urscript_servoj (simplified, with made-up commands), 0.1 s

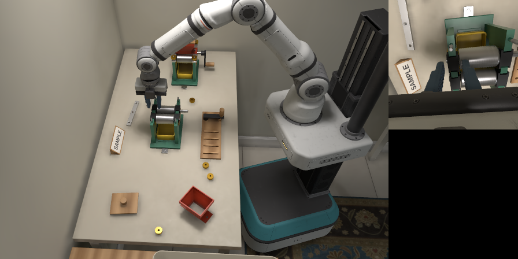R joints 14 35 93 -1 52 95, 615 -158 136, -1 0 -100, -95 32 1, 29. Torso joints 482. Base. Camera 711 799 1142, -16 -61 -77, -96 26 -1
servoj([0.2522, 0.6181, 1.6199, -0.0168, 0.9090, 1.6572])
rq_move(187)
set_torso([0.482])
set_base([0.000, 0.000, 0.0000])

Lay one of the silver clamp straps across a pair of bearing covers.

servoj([0.2530, 0.6033, 1.6042, -0.0158, 0.9394, 1.6550])
rq_move(172)
